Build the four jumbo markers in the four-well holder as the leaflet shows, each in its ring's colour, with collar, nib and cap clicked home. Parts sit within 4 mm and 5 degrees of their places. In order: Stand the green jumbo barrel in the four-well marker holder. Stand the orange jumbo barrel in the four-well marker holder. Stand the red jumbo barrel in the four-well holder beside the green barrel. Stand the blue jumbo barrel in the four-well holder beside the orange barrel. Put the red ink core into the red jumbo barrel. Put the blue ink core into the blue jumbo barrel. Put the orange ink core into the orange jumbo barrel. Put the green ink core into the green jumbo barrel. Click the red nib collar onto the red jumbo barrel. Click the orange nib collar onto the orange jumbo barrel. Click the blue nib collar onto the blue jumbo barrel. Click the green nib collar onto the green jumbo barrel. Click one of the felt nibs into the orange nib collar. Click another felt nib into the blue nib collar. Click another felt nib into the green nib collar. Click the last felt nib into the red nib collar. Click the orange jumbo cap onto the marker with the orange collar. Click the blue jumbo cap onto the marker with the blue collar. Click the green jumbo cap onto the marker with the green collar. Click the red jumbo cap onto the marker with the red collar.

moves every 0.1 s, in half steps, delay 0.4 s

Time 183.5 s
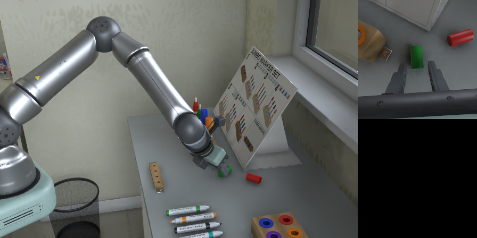C527 R534684526540583539570500429036e452583549

R503504503
hold
hold
R500500500500500500464
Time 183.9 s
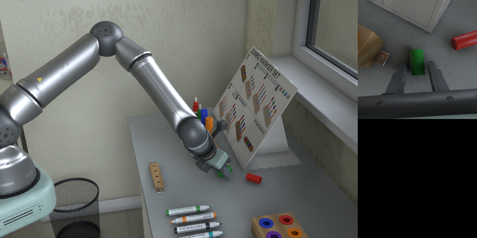C527 R536688528540583539570500429036e453587550

hold
hold
hold
hold
hold
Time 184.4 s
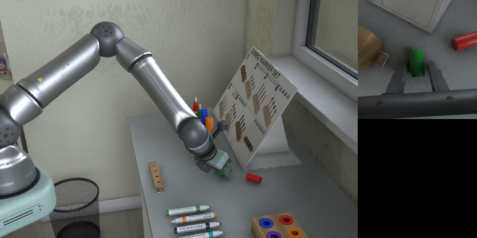C527 R536688529540583539570499429036e453587550

R500486500
R499468502496498499500
R497442510485490493500
R495418519473482486500e437460534
R491402531461474482500e414460549
R489398542449468480500e401468554
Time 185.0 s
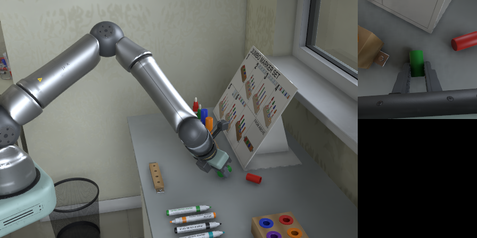C527 R536687529540583539570499429022e453586550

R486402553444464481500e395482557
R483408563443462485500e400500558
R482418570442464489500e410522558
R481430575441464491500e418540557
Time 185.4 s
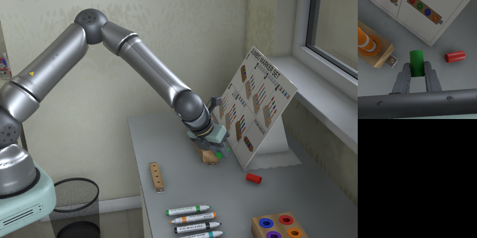C527 R535670533544585528578480441022e440578557

R480446579440464495500e432552553
R479460581440464501500e447562547
R479474578441466504500
R480486573441466507500
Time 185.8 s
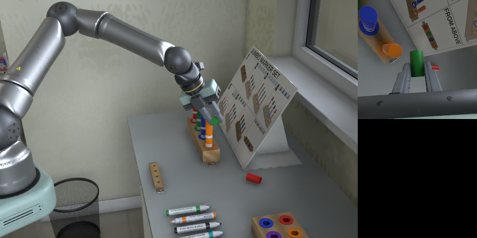C527 R531649546549587503586452480022e418577569

R482500567440468511500
R484512559439470515500
R487522551442472518500
R489530542448476520500
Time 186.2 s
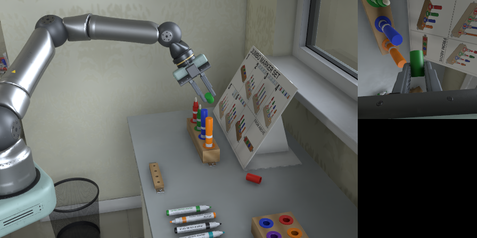C527 R526639564553582478584453527022e405590580

R492538529466484514500
R495540516485492506500
R498534506
R499528502499500502500
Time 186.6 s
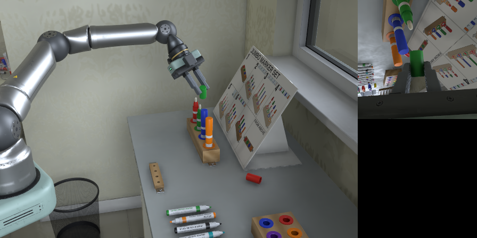C527 R523641578552572454577484562022e404604585

R500516500
hold
hold
hold
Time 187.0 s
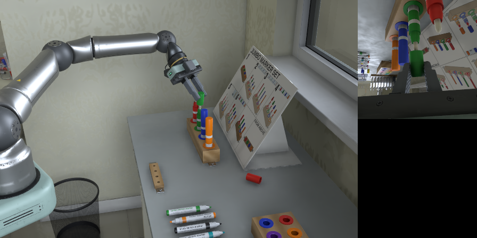C527 R521648582552567447572500569022e405611586

R500502500
R498506499
R498510499500498500500
R501510498
R501510498
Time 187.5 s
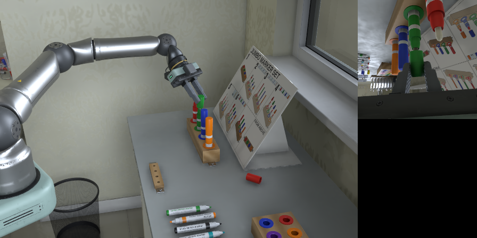C527 R522651582551567446572500569022e405612586

R501510498
R500508500
R500508500
R499508502498500499500
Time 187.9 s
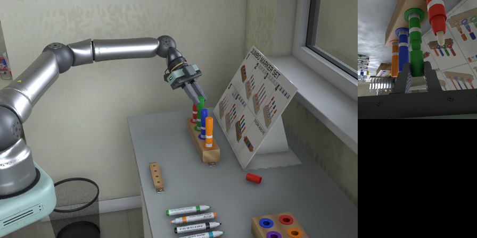C527 R521653582552567447572500570022e405613586

R496504505497500495500
R496504505493500492500
R497504503491500492500
R499504502491500492500
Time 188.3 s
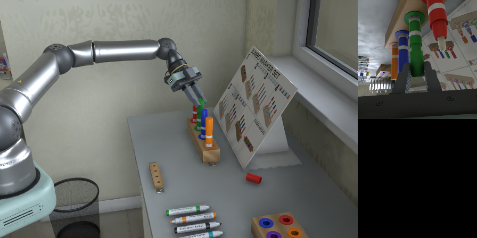C527 R522655582552567447572500570022e405614587

R499502502490500490500
R499504502492500491500
R500508500
R501510498
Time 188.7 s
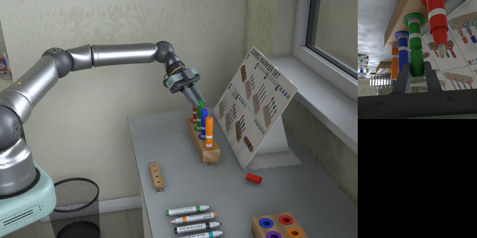C527 R521656583555562444572500570022e403618587

R501512498
R500514500e502516501
R500520500
R500524500
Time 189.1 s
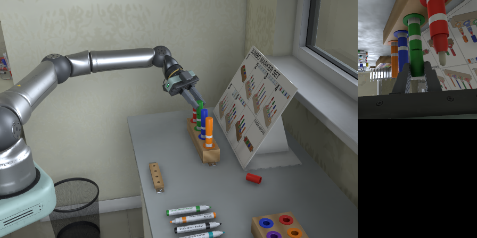C527 R521657583558556441572500570022e401623588

R500528500
R500528500
R501530498
R501526498
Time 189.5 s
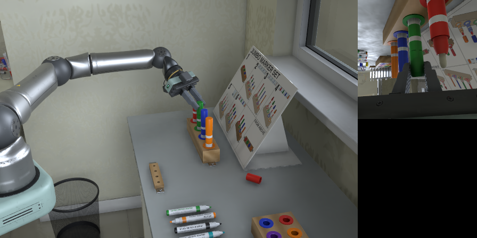C527 R521657583559555440572499570022e401625588

R501522498
R501516498
R501512498
R501506498
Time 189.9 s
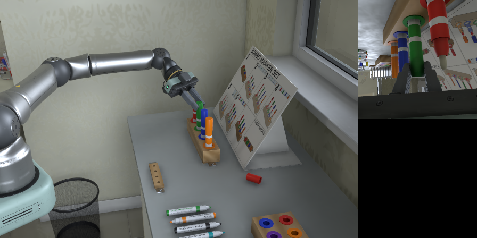C527 R520657583559554440571499570022e401626588

R501504498
R501502498
hold
hold
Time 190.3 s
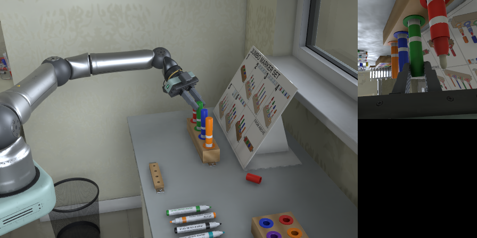C527 R521657583559555440571500570022e401625588

R500502500500500500514
hold
hold
hold
hold
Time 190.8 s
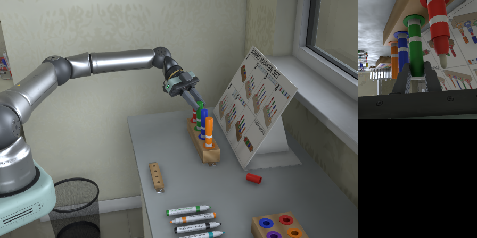C527 R521657583558556441572500570022e401624588

hold
R499496502
R499488502502500504500
R503476493507500511500
R512468476512498517500
R526466452519496528500
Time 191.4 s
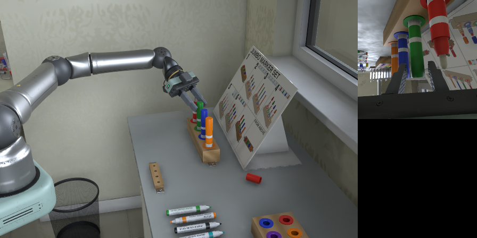C527 R521658583558556441572500570036e401624588

R541468430527494537500
R554478413528492538500
R559490407527492534500
R560504402525494533500
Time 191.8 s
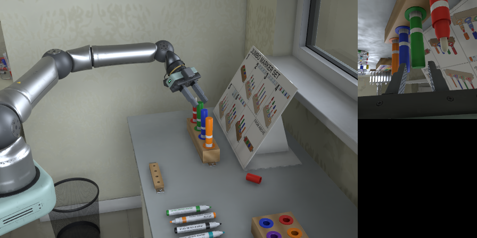C527 R522653580554563444571502570036e403616587

R560514402525494530500e608460425
R562526404524492527500e609480421
R559538407524492527500
R557550407524492527500
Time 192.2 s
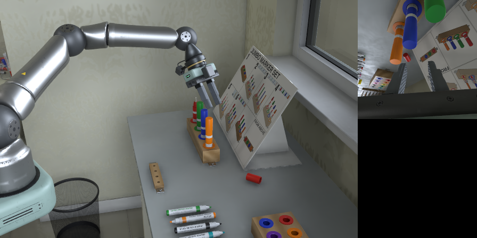C527 R533648562536585461566506575036e422594577

R552562413526492528500
R547576425529492528500
R540586434527494527500
R526584454521496519500
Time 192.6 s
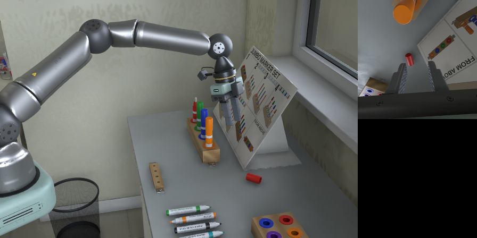C527 R546654541517596480560506580036e446588558

R514574473512496510500
R506550489
R502528494
R500512500
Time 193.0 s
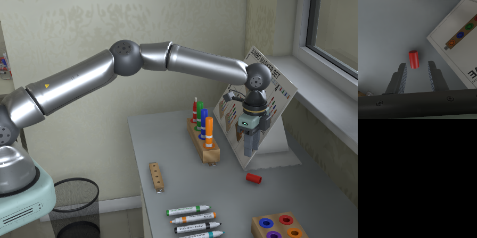C527 R557670524496600500555502584036e470599534

hold
hold
hold
hold
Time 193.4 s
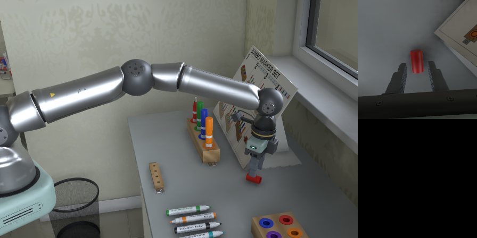C527 R559681520491599506553500585036e475607526

R499510502
R496522502
R496526502
R497524500
R499520502
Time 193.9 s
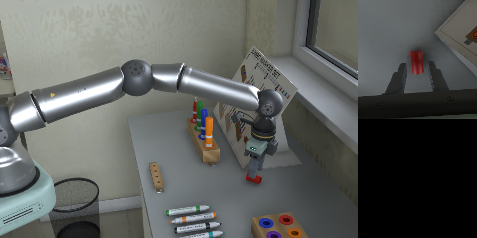C527 R559682520491599506553500585036e475607527

R499514502
R499508502
R500506500
hold
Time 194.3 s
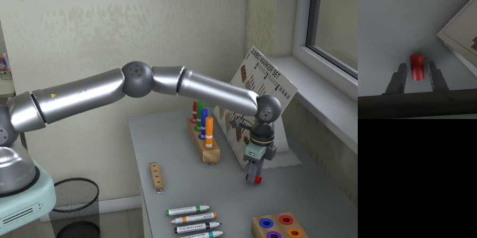C527 R558686520492599506553500585036e475609528

hold
R500498500499500502464
hold
hold
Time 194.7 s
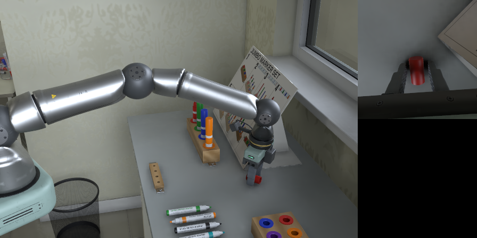C527 R558689520491599506553500585036e475610528

hold
hold
hold
R499490502501502498500
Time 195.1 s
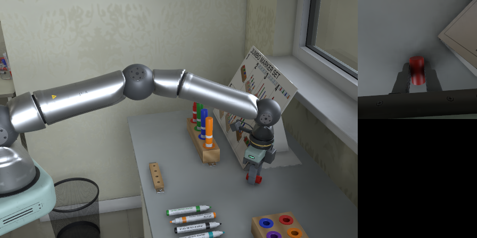C527 R558689520491599505553501585022e475611527

R498474506503506497500
R492446519507522488500
R485424532512540479500
R478418547518552471500e428398568
R473424556524558470500e416400563
R467428566530558473500e409404553
